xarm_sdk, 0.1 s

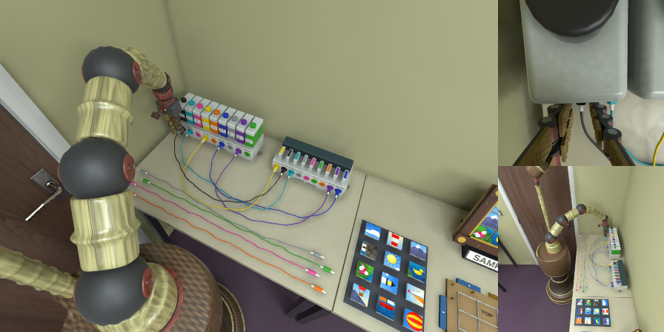R 664 396 878, 8 -1 -100, 0 -100 0, 24. Base. Camera 60 -254 1708, 54 25 -80, 44 -90 2
arm.set_servo_cartesian([664.3, 396.1, 877.9, 179.7, -4.7, -0.1])
arm.set_gripper_position(156)
base.move(0.0, 0.0, 0.0)

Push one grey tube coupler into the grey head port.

arm.set_servo_cartesian([652.6, 387.7, 900.4, 179.6, -4.7, -1.1])
base.move(0.2, -0.1, 0.0)
